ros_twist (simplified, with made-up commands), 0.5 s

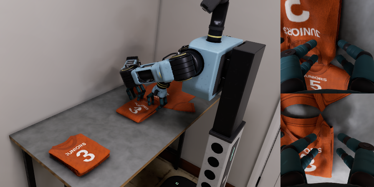R 319 -5 49, 20 0 -98, -98 -1 -20, 41, tips 19 -29 131, 19 28 131, -19 28 131, -19 -28 131. L 461 -3 49, -21 1 -98, 98 0 -21, 41, tips 19 29 131, 19 -29 131, -19 -29 131, -19 29 131. Base. Camera -327 1063 747, 52 -73 -45, -79 -61 8

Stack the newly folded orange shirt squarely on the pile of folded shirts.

right_twist: {linear: {x: 0.000, y: 0.001, z: -0.005}, angular: {x: 0.00, y: 0.00, z: 0.00}}
right_gripper: {position: 0.042}
right_thumb: {thumb_x: 0.000, thumb_y: 0.000, thumb_z: 0.000}
right_index: {index_x: 0.000, index_y: 0.000, index_z: 0.000}
right_middle: {middle_x: 0.000, middle_y: 0.000, middle_z: 0.000}
right_ring: {ring_x: 0.000, ring_y: 0.000, ring_z: 0.000}
left_twist: {linear: {x: 0.001, y: 0.000, z: -0.006}, angular: {x: 0.00, y: 0.00, z: 0.00}}
left_gripper: {position: 0.042}
left_thumb: {thumb_x: 0.000, thumb_y: 0.000, thumb_z: 0.000}
left_index: {index_x: 0.000, index_y: 0.000, index_z: 0.000}
left_middle: {middle_x: 0.000, middle_y: 0.000, middle_z: 0.000}
left_ring: {ring_x: 0.000, ring_y: 0.000, ring_z: 0.000}
cmd_vel: {linear: {x: 0.000, y: 0.000}, angular: {z: 0.000}}
